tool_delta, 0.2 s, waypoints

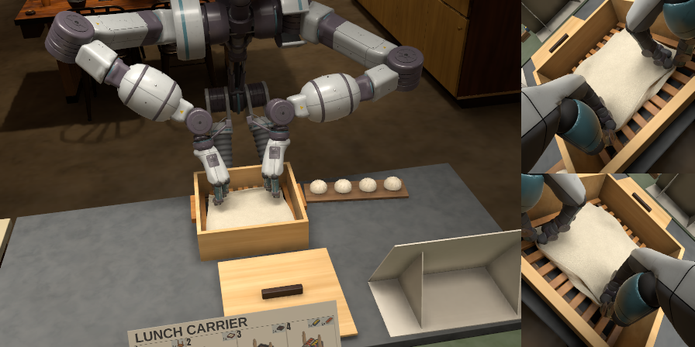R -185 1068 1467, -10 97 23, 38 25 -89, 3, tips 21 48 152, 30 66 154, 6 78 153. L -6 1067 1497, 3 97 25, 13 -25 96, 6, tips 21 -48 151, 30 -66 154, 6 -82 154. Base. Camera 1125, -2 56 83, 100 4 0

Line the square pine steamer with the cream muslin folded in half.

R500500501500500500516t500488501i500514500m500503501 L500500500500500500514t500511502i500486501m500502501
